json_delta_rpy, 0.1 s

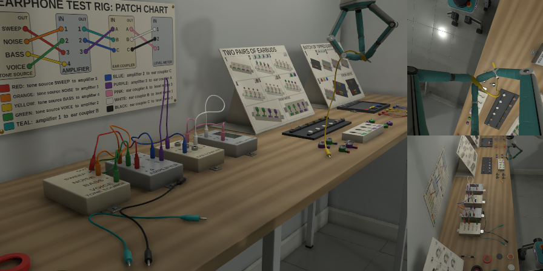R 407 -496 230, -18 3 -98, 96 -22 -18, 10, tips 0 -15 165, 9 5 166, -8 4 166. Base. Camera 66 516 318, 62 -75 -25, -77 -64 0

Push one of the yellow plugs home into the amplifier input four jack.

{"arm": {"position": {"x": 0.0, "y": 2.9, "z": 5.2}, "rotation": {"roll": -0.1, "pitch": -0.1, "yaw": -0.3}, "grip": 0.00}}
